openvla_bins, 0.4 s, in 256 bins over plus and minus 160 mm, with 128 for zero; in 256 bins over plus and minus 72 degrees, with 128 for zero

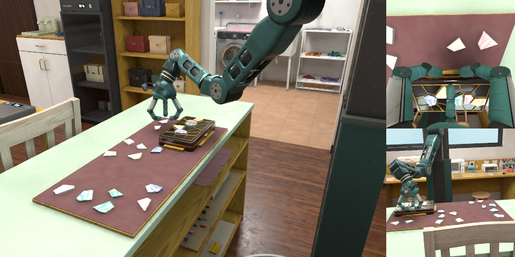R -110 -37 1188, 0 92 39, 83 -22 52, 38, tips 0 -27 137, 24 14 137, -24 14 137. Base. Camera 506, 0 -92 -40

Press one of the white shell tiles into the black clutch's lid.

101 138 161 127 127 127 61 128 128 128 128 128 128 128 128 128 128 128 128
